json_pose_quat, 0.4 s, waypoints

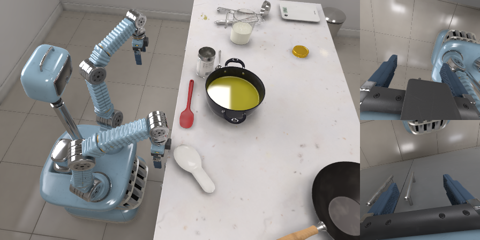R 413 -113 839, 0 0 -100, 0 100 0, 94. L 217 443 863, 0 0 -100, 0 -100 0, 94. Camera 537 -614 1817, -5 57 -82, 99 12 2
{"right": {"position": [0.413, -0.113, 0.839], "rotation": [0.001, 0.000, -1.000, 0.000], "gripper": 0.094}, "left": {"position": [0.217, 0.443, 0.863], "rotation": [0.000, -1.000, 0.000, -0.001], "gripper": 0.094}}

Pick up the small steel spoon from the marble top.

{"right": {"position": [0.413, -0.112, 0.848]}, "left": {"position": [0.217, 0.443, 0.871]}}
